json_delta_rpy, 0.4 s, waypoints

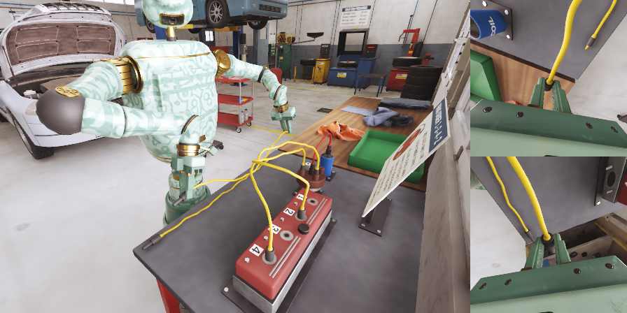R 349 -254 178, 13 -32 -94, 99 -6 16, 20. L 351 407 178, 16 31 -94, -98 -5 -18, 15. Base. Camera 819 -580 588, -57 68 -46, 78 63 -2

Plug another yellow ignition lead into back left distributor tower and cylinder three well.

{"right": {"position": {"x": 47.2, "y": 19.5, "z": 123.4}, "rotation": {"roll": 22.4, "pitch": -13.0, "yaw": -13.7}, "grip": 0.00}, "left": {"position": {"x": 46.3, "y": -33.4, "z": 125.0}, "rotation": {"roll": -23.4, "pitch": -12.8, "yaw": 14.2}, "grip": 0.00}, "base": {"forward": 0.0, "left": -0.1, "turn_left": 0.0}}
